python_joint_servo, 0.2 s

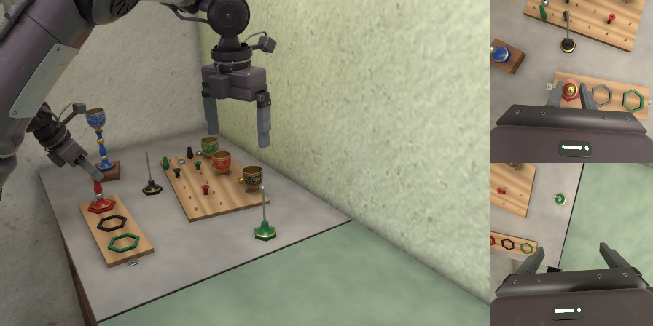R joints 147 27 -144 87 -75 49 132, 527 -263 1111, 0 0 -100, 0 -100 0, 110. L joints 113 61 -118 129 -57 -20 -41, 481 186 931, 50 -13 -86, -25 -97 0, 32. Torso joints 688. Base. Camera -41 -788 1406, 68 61 -42, 65 -76 -6
right.servo_j([2.558, 0.480, -2.509, 1.513, -1.304, 0.849, 2.303])
right.gripper.move(0.110)
left.servo_j([1.975, 1.060, -2.062, 2.251, -0.994, -0.355, -0.724])
left.gripper.move(0.032)
torso.move(0.688)
base.move(0.000, 0.000, 0.000)

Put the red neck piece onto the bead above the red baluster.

right.servo_j([2.558, 0.480, -2.509, 1.514, -1.304, 0.848, 2.303])
left.servo_j([2.025, 1.056, -2.017, 2.261, -1.061, -0.293, -0.683])
